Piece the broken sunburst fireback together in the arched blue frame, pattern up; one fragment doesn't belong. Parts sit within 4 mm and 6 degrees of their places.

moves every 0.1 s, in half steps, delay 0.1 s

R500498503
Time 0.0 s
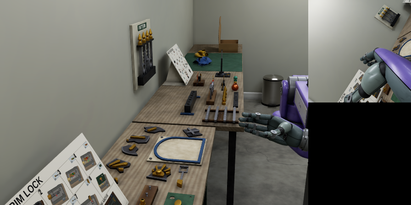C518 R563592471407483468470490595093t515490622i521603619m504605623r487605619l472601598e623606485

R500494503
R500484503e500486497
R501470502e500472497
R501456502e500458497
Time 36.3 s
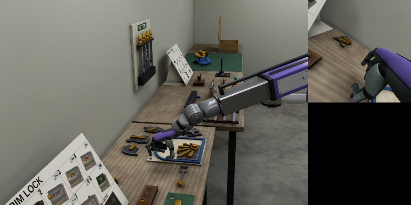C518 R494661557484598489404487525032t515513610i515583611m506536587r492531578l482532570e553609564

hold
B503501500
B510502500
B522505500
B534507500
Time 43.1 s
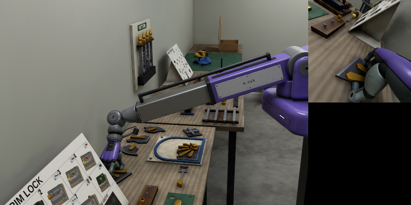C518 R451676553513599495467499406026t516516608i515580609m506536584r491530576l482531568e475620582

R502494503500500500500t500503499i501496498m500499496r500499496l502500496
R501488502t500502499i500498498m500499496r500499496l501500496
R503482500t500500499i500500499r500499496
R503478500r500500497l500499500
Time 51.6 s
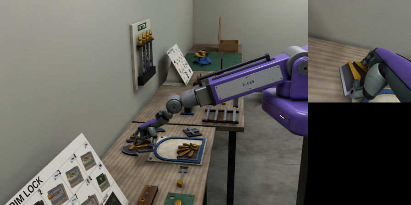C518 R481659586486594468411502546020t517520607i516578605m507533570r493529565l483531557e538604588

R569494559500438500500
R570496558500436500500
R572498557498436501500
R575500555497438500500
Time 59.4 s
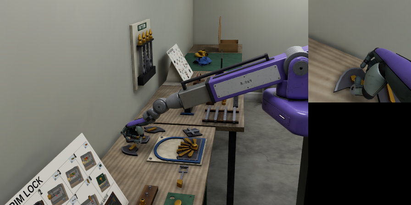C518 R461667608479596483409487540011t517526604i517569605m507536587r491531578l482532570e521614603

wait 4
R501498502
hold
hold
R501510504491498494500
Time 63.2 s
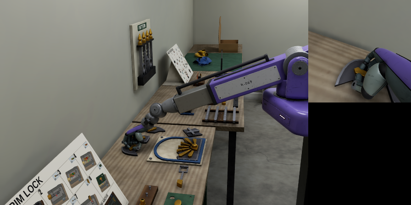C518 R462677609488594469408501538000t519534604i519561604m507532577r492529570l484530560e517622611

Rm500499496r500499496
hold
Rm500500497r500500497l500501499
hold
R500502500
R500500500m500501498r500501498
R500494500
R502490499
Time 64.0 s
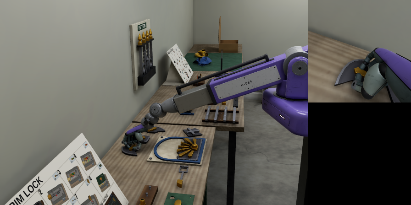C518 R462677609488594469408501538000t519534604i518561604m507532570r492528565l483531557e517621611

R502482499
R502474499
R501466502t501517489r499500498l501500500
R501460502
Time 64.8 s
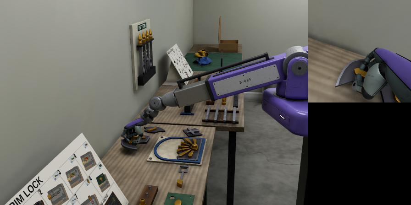C518 R462668609487594469408500538000t518534605i519560604m507532570r492529564l483531556e518613610

R502478499
R500484500
hold
hold
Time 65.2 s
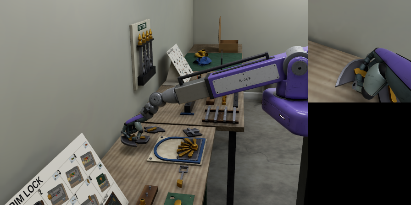C518 R462664609487594469408500538000t518534605i519560604m507532570r492529564l483531556e518610610

hold
R510492503501506502500
R518488505500514500500
R533484509498528501500
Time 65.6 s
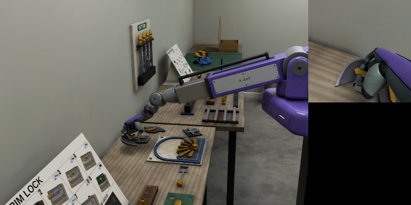C518 R463663609486594469409500542000t518534605i519560604m507532570r492529564l483531556e520609609

R544484511497542500500
R555486513499554498500
R559488515499562498500
R562490515499564498500t502517488i503485491
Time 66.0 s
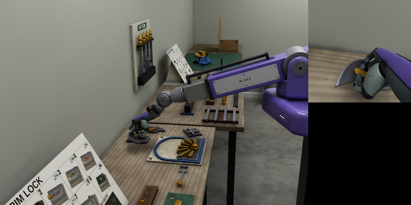C518 R472661612477594474427502569000t518534605i519560604m507532570r492529564l483531556e529607602

R561492514497566500500
R559494515497566500500
R559494515500566500500
R559496515500566500500
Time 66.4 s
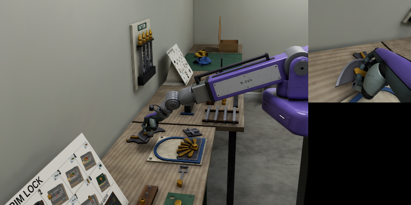C518 R483661615468593484463504593000t518534604i520561605m507532570r492529564l483531556e536606594

R559498515499566498500
R559500515497566500500
R558502513497564500500
R559504515498566501500
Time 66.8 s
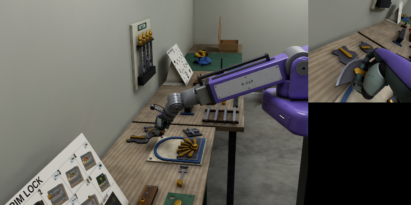C518 R492661618464593495500505600000t518535604i520561605m507532570r492529564l483531556e537606589

R559506515497566500500
R559510515497566500500
R558514513497564500500
R552518512500558500500
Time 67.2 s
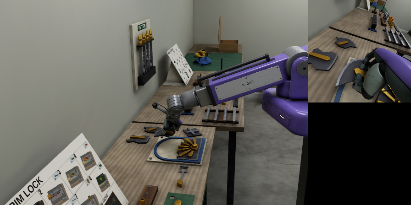C518 R504663621464593511546507589000t518535604i520561605m507532570r492529564l483531556e536607587

R547522511499550498500
R533524509499536498500
R522522507499520498500
R511514502
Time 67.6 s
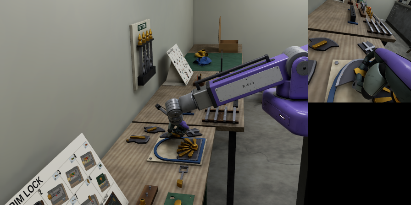C518 R511668623467592520567508574000t518535604i520561605m507532570r492529564l483531556e535611587

R506504501
R502498499500502500500
hold
hold
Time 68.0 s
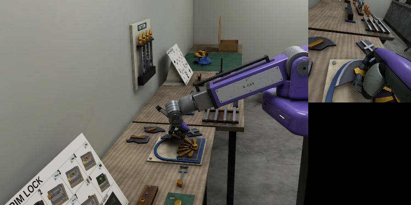C518 R512669623468593520568508573000t518535604i520561605m507532570r492529564l483531556e535612588

R501496502
R501498502500500497500
R498500501500502493500
R498506501500502493500
R498510501499502496500
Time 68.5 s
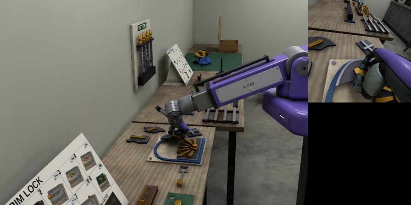C518 R511669624471593520568506573000t518535604i520561605m507532570r492529564l483531556e532613588

R501514502
R503512500
R504510499
R504510499
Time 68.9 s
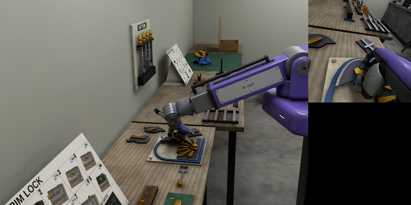C518 R511672624472594520569505572000t518535604i520561605m507532570r492529564l483531556e532615588

R503510500t503517487
R501508502
R501504502
R500500503
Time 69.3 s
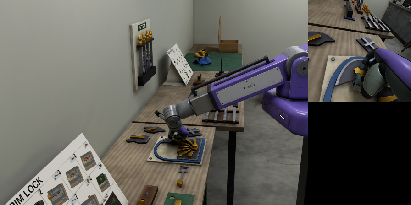C518 R512675624472594520569505572000t519535604i520561605m507532570r492529564l483531556e532617588

R499498506
hold
R499500506t501509495i501492496r500500499
Rt501500500i500500499r500500501l499500500
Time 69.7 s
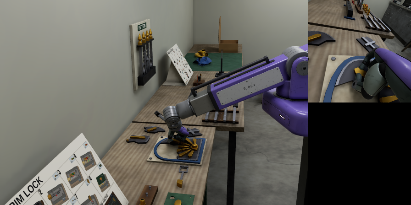C518 R511675624472594520569505572000t518534605i519562605m507532570r492529564l482531556e532617588

Rt501499500i500501500r499500500l499500500
Rr500500499l501500500
Rt501499499i500501500r500500499l501500500
Rt501499499
Rt500495500i499505501m500500501r500500501l500500501
Rt500493501i499507501m500501508r500501506l500500506
Rt499494501i498507501m500502509l501499507
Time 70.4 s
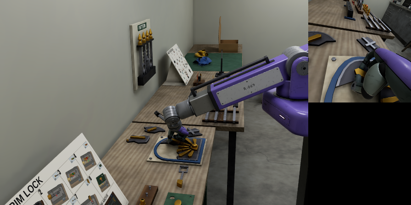C518 R511675625472594520569505572003t519530604i519564605m507532570r492528565l482531557e531617589

Rt499499499m500502509l500501507
Ri498504501m499503508r499502507
R502500499m499502507r499502507l500501503
R502498499l500501502
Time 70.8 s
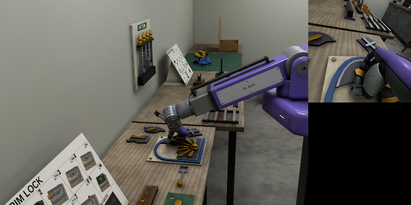C518 R511675625472594520569505572009t518527604i518568604m506535582r492530573l482531564e531617589

Rt500501500m500501504l500501506
Ri499501501r500500501
Ri499500501r500500501
hold
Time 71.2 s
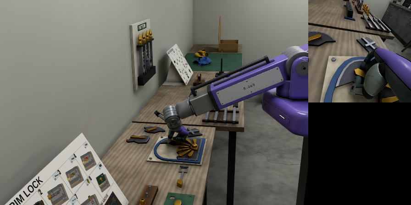C518 R511675624472594520569505572010t518528604i517570605m506536586r491531578l482532570e532617588

Ri499499501
Ri499499501
Ri499498500
R500496500
R501492502
R501488502i500499500
R501484502
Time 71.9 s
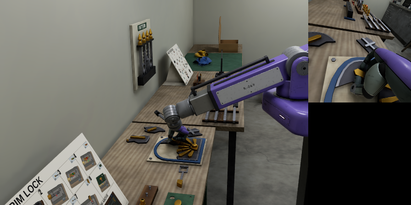C518 R512674624472594520569505572009t518528604i517568606m506536587r491531578l482532570e532616589

R500480500i500499499
R500472503500498497500
R493454515501488494500
R484438533501476492500
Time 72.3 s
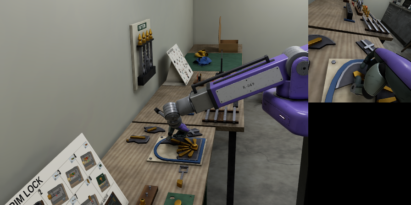C518 R511669625473594520568504573008t518528604i518567605m506536587r491531578l482532570e532611589

R475440552505460489500
R467450565508446487500t500498500i500502500
R463466570511436485500
R465478571514434485500t500498500
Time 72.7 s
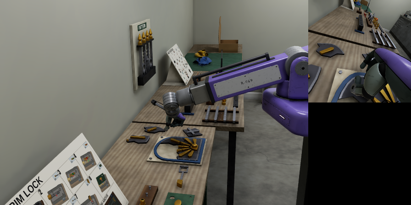C518 R506659634475596515545497589010t518528604i518568605m506536587r491531578l482532570e533604597

R463488570514434485500
R463494570514434488500
R463502570512434486500
R465508571511434488500
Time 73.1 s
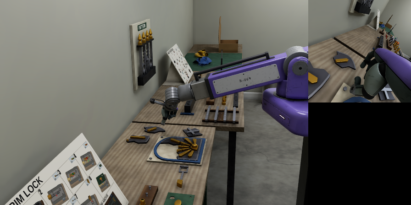C518 R499657648479597513503487599011t518526604i518569605m506536587r491531578l482532570e536605608

R463514572509434484500
R463522570506436484500
R466532563504442485500
R473538553501452487500
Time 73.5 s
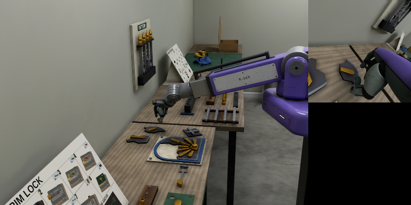C518 R493659659484598510464485592011t518526604i518569605m506536587r491531578l482532570e536607620

R482536537499470491500
R489528520499484496500
R497518507
hold
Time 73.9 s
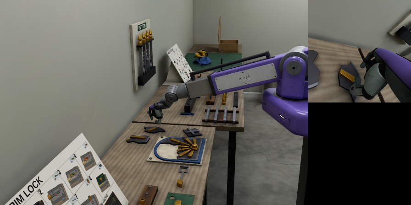C518 R489666667489599507442488581011t518526604i518569605m506536587r491531578l482532570e534612631

hold
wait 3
R499498498
R499500498
hold
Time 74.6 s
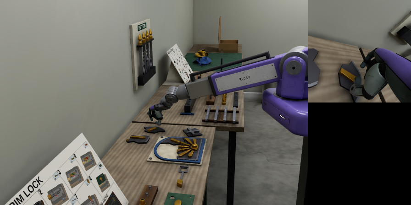C518 R489667667489599507442488581011t518526604i518569605m506536587r491531578l482532570e534612631

hold
hold
R500508500494500492500
R500520500490500485500
R500530500487500482500
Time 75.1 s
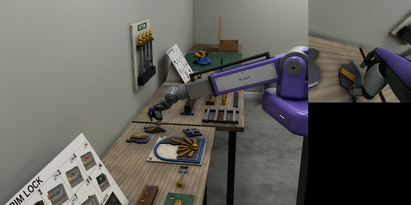C518 R489668667492600505442491581011t518526604i518569605m506536587r491531578l482532570e532613633

R500534500490500485500
R500530500
R500526500
R500520500
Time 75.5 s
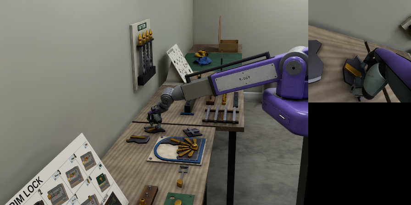C518 R489674667500600500442500581011t518526604i518569605m506536587r491531578l482532570e529615635

R500514500
R502510499
R502508499
hold
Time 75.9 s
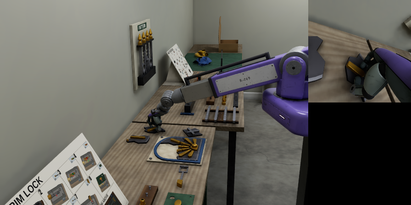C518 R489677667500600500442500581011t518526604i518569604m506536587r491531578l482532570e528618635

Ri499501501
Ri499501502
Rt500503500i500498501
R503506500t500505500i500497501
hold
Ri500497501
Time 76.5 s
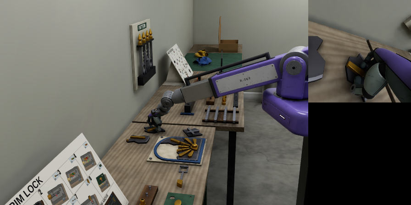C518 R489677667499600500442500581009t518528604i518568604m506536587r491531578l482532570e528618635

Rt500502500i500497501
Ri500497501
Rt500502500i500497501
Rt500502500i501496500
Rt500503500
Rt500499500i500501501
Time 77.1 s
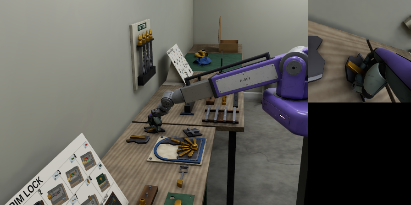C518 R489677667500600500442500581001t518533603i519562603m506536586r491531578l482532569e529618635

Rt500505497i500495498m500499498r500499497l500500499
Rt501511494i502489494m500498496r500499496l501499497
Rt502516492i503485492m500498496l502499496
Rm500498496r500499496l502500496
Rt502517492i503485492m500498496r500499496l502500496
Rt502517491m500498496r500499496l501499496
Rm500499496r500499496l501499496
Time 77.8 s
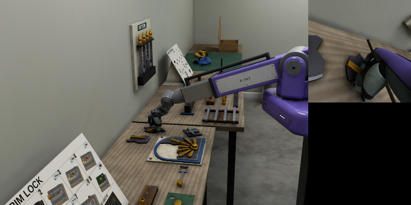C518 R489677667500600499442500581000t518534603i519561603m506533581r491530573l484531564e528618635

Rm500499496r500499496l500499496
Rm500499496r500499496
Rm500499496r500499496l500500498
Rm500499496r500499496
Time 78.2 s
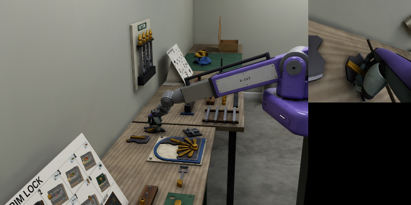C518 R489677667500600499442500581000t518534603i519561603m507532575r492529569l484530559e528618635

hold
Rm500500497r500500496l500501499
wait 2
R500502500m500501498r500501497
R500498500
R500492500
R500486500
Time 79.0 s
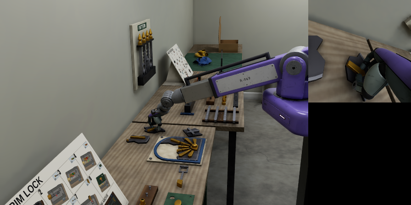C518 R489677667500600499442501581000t518534604i519561604m507532570r492529564l483531556e528618635

R500478500
R503470500
R503462500
R502458499
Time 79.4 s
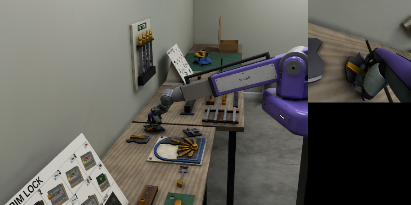C518 R489674667500600500442500581000t517534605i519560603m507532570r492529564l483531556e529614635

R500458500
R500462500t503517488
R501468502
R502476499
